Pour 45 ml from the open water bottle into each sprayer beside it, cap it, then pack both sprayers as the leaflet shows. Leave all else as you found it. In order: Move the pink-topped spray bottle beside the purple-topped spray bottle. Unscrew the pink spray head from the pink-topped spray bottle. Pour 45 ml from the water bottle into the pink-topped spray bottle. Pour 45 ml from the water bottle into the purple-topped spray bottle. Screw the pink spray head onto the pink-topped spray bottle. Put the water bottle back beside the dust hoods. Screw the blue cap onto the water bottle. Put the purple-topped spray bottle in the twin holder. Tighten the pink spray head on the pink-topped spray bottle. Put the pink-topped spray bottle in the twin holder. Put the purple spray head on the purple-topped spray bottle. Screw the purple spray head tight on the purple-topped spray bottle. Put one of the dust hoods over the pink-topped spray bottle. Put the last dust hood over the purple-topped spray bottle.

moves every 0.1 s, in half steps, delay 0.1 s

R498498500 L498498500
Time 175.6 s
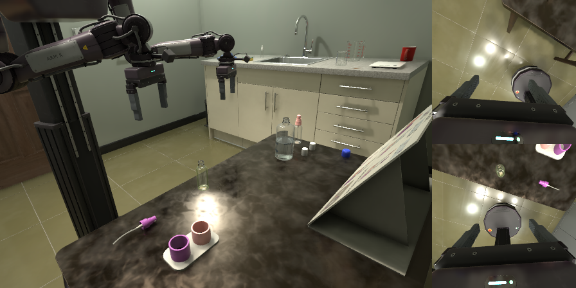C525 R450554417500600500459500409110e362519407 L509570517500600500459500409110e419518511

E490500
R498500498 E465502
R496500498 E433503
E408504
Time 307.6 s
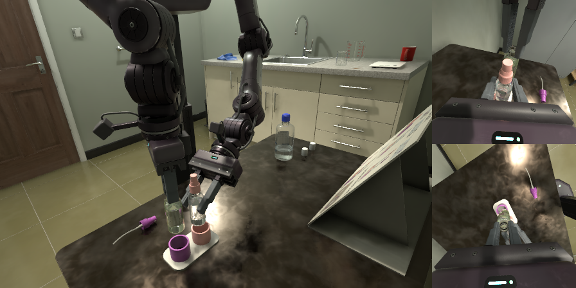C525 R472577342500600501460499592018e421458362 L480587348450547427417500556033e529516463

R500518500
R499508502
hold
hold
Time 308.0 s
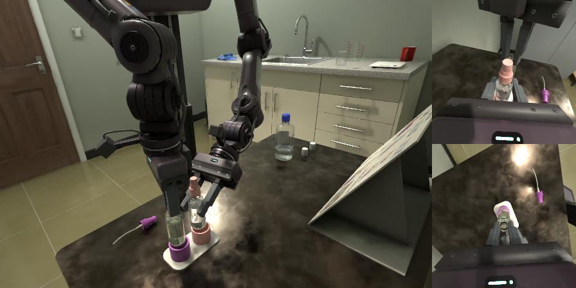C525 R472580341500600500457500590018e422459362 L480587348450547427417500556033e529516463

hold
hold
hold
R501496504 L503498505
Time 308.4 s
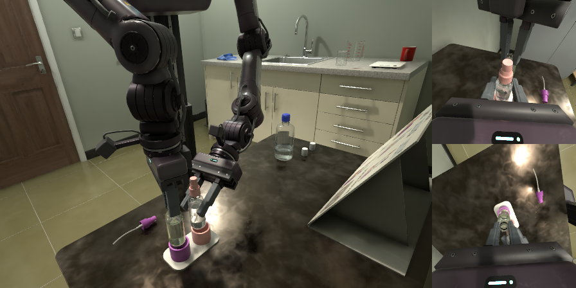C525 R472581341500600500457500590018e422459362 L480588348450547427417500556033e529516463

hold
hold
L499498502
hold
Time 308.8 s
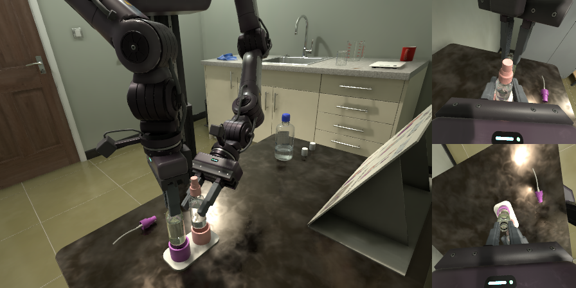C525 R473580341500600500457500590018e422459362 L480588348450547427417500556033e529516463

hold
R501500502 L502500501
R501504502 L504504501
R501506502 L504508501
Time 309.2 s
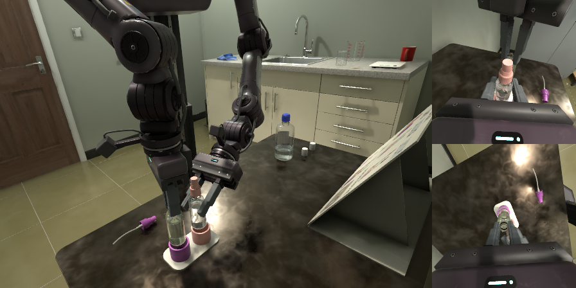C525 R473581341500600500457500590018e422460363 L481588348450547427417500556033e529516462

R501508502 L502508499
R501508502 L500508500
R499506502 L499506502
hold
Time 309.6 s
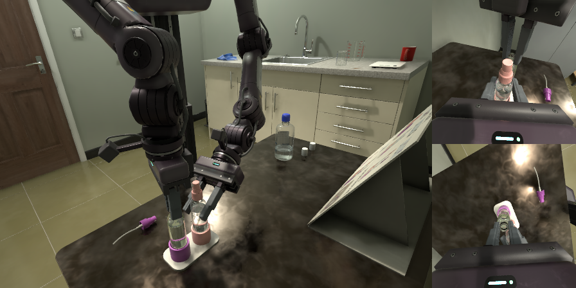C525 R473583341500600500457500590018e423461363 L481590347450546427417500556033e528515461

L501504502502500499500
hold
hold
L501502502
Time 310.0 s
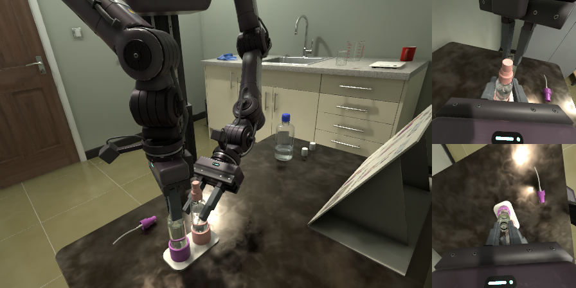C525 R473583341500600500457500590018e424461363 L481590347450547427417500556033e528515460

L501498502
L501494504
L499490504
L499490502
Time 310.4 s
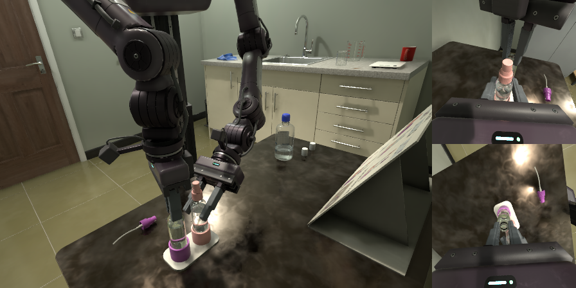C525 R473583341500600500457500590018e423461363 L481590347450548427417500556033e529515461

L501490502
hold
hold
hold
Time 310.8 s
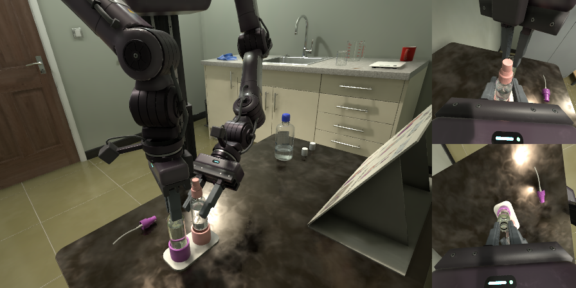C525 R473583341500600500457500590018e423461363 L481588348450548427417500556033e529516462

L499500502
L499502502498500501500
L499504504
L499506504
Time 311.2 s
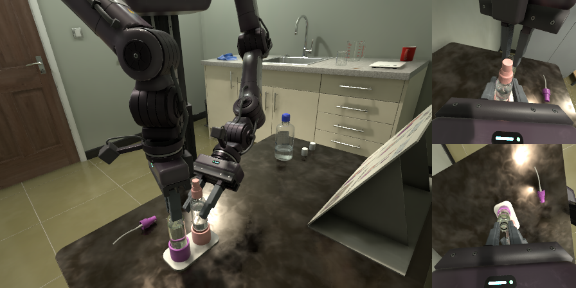C525 R473583341500600500457500590018e423461363 L481589348450547427417500556033e528515461

L499506502
L499504502
hold
hold
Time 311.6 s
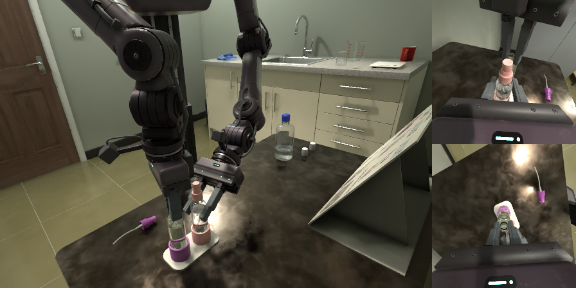C525 R473583341500600500457500590018e423461363 L481591348450547427417500556033e528515461

hold
R499502502 L501502502
R499506502 L501508502
R499514504 L499514502
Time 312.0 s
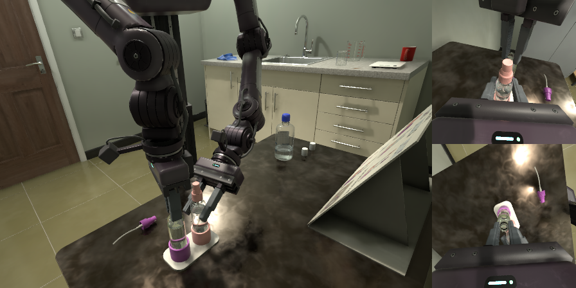C525 R473584341500600500457500590018e424462363 L481591348450546427417500556033e528515460

R499520502 L501518504
R501522502 L499520502
R501520502e508526510 L499520502
R499516504e504526509 L499516502
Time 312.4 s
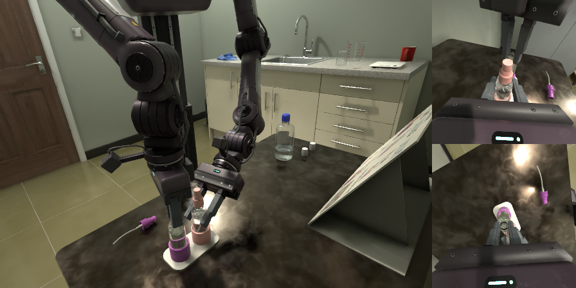C525 R473588341500600500457500590018e425466365 L481596347450546427417500556033e526514456

R499510504e502518507 L501510504
L499502502
hold
hold
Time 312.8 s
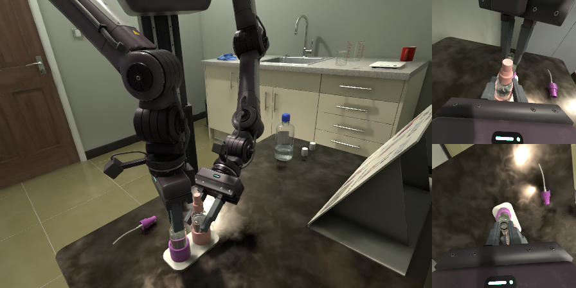C525 R473590341500600500457500590018e425468365 L481598347450546427417500556033e525514454

R499502502502500501522
hold
hold
hold
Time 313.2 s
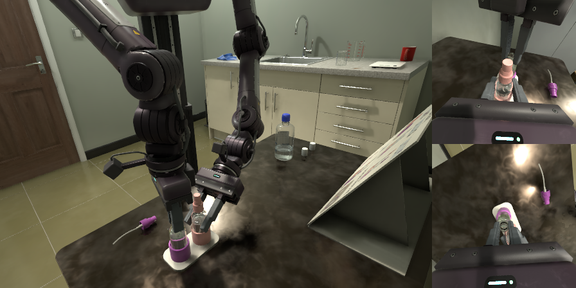C525 R473590341500600501457499590020e425468365 L481598347450546427417500556033e525514454

hold
hold
R499496502
R499488502
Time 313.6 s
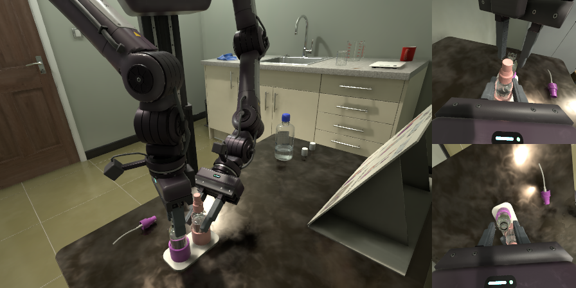C525 R473591341500600501457499590040e425468365 L481598347450546427417500556033e525514454

R499480502
R501468502
R505456505
R514454516
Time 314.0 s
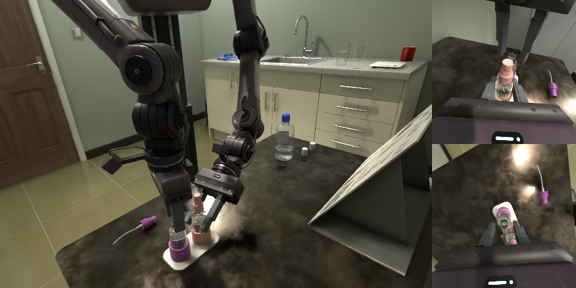C525 R473585341500600501457499590040e423464364 L481598347450546427417500556033e525514454

R526460528500500500500
R537472537
R541484540
R533492532
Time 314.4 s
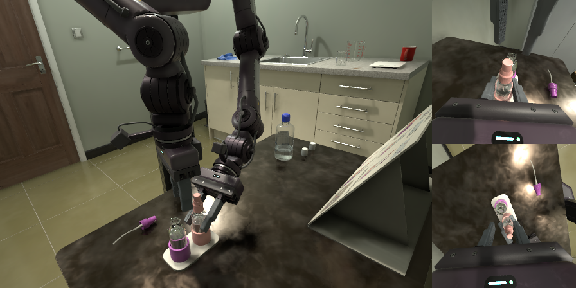C525 R479578347500600501457500590040e425461363 L481598347450546427417500556033e525514454

R521496522
R509498513
hold
hold
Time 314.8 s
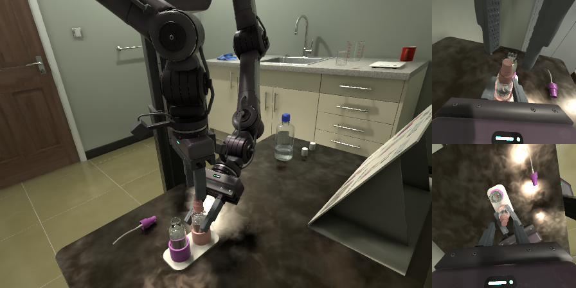C525 R484577351500600500457499590040e427461364 L481598347450546427417500556033e525514454

hold
R499506502
R499516502
R501528502
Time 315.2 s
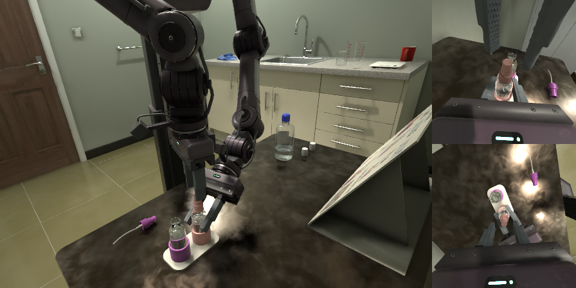C525 R483579351500600501457499590040e427462364 L481598347450546427417500556033e525514454

R501536504
R499536502
R498532501498500499500
R499520502
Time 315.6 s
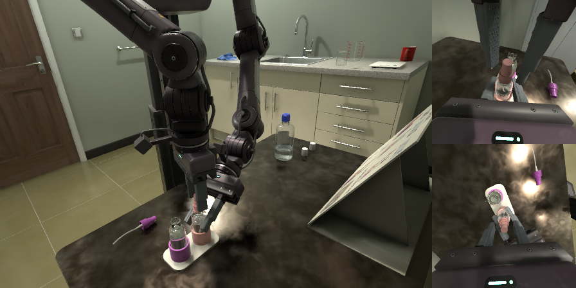C525 R484586351500600501457499590040e430467366 L481598347450546427417500556033e525514454

R499512502
hold
hold
hold
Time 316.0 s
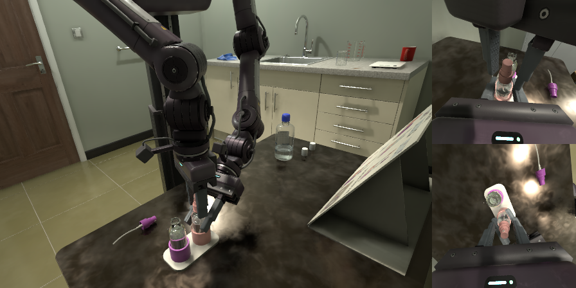C525 R484589351500600500457500590040e431468367 L481598347450546427417500556033e525514454

R499498502500500500473
hold
hold
hold
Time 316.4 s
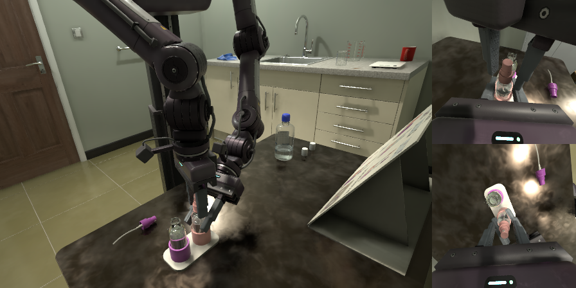C525 R484589351500600500457500590032e431468367 L481598347450546427417500556033e525514454

hold
hold
R499498502500524500500
R499498502500566500500
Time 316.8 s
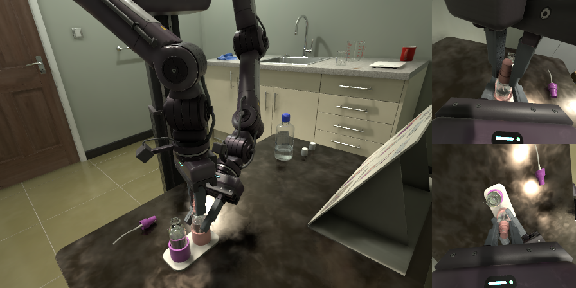C525 R483589351500600500459500591022e430469367 L481598347450546427417500556033e525514454

R499498502500594500500
R499498502500602500500
R499498502500604500500
R499498502500604500500
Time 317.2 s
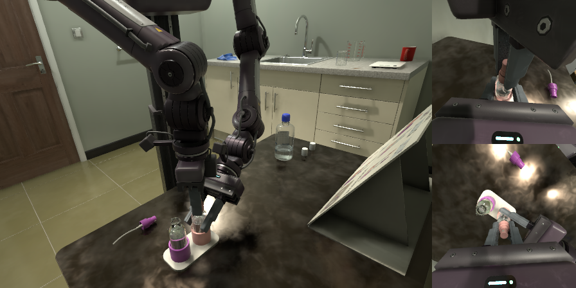C525 R484589351500600500527500596022e426475368 L481598347450546427417499556033e525514454

R499498502500602500500
R499498502500602500500
R499498502500604500500
R499498502500604500500
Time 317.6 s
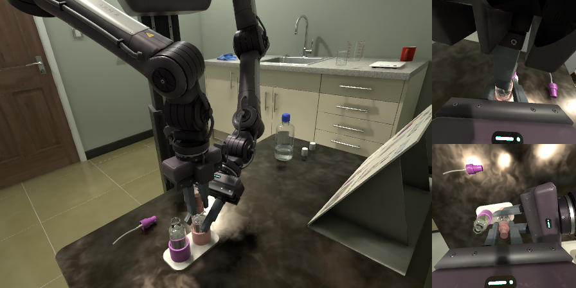C525 R484589351500600500588500548022e423481371 L481598347450546427417499556033e525514454

R499498502502604501500
R499498502502604501500
R499498502500602500500
R499498502500602500500
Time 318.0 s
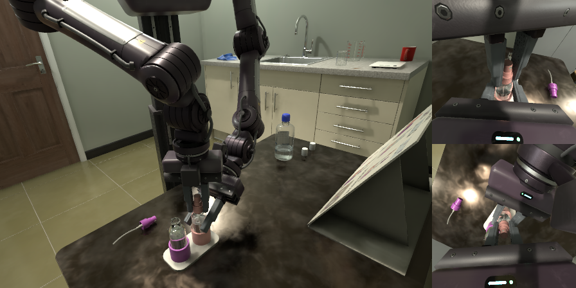C525 R484589351500600500596500471022e421487374 L481598347450547427417500556033e525514454

R499498502500604500500
R499498502500604500500
R499498502501602498500
R499498502501602498500
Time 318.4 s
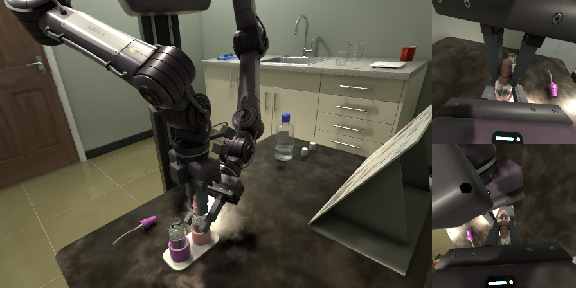C525 R484589351500600500547500412022e419492378 L481598347450546427417500556033e525514454

R499498502502604501500
R499498502502604501500
R499498504500604500500
R499498504500602500500e503516518
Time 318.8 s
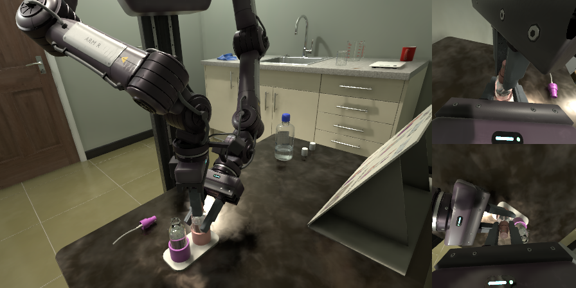C525 R484589351500600500470500405022e418497383 L481598347450546427417500557033e525514454

R499498504501602498500
R501498502501604498500
R501498502502604501500
R501498502502602501500
